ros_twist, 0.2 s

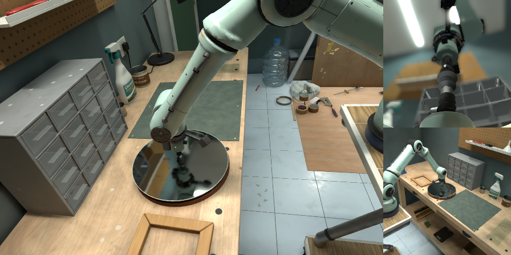R 856 -6 32, 3 -2 -100, 0 100 -2, 0. Camera 643 520 582, 23 -76 -61, -97 -19 -13

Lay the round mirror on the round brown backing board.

twist: {linear: {x: 0.003, y: 0.001, z: -0.039}, angular: {x: 0.00, y: 0.00, z: 0.00}}
gripper: {position: 0.000}
